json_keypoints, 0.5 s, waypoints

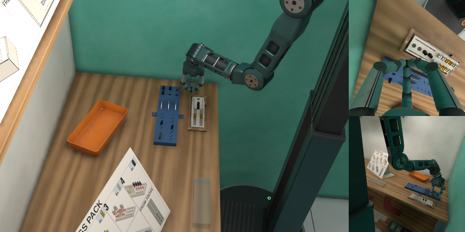R 388 -223 74, 0 0 -100, -13 99 0, 6, tips 0 -12 151, 9 5 152, -10 5 152. Base. Camera 266 1198 1292, 9 -71 -70, -98 -19 6
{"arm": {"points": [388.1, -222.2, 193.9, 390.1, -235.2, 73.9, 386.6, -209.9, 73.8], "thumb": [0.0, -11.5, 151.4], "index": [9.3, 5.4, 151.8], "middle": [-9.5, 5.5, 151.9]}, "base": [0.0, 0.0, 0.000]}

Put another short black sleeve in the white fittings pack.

{"arm": {"points": [350.2, -204.7, 160.8, 351.3, -214.6, 40.8, 348.6, -194.8, 40.8], "thumb": [0.0, -6.1, 148.6], "index": [2.6, 1.5, 148.1], "middle": [-2.7, 1.6, 148.0]}}
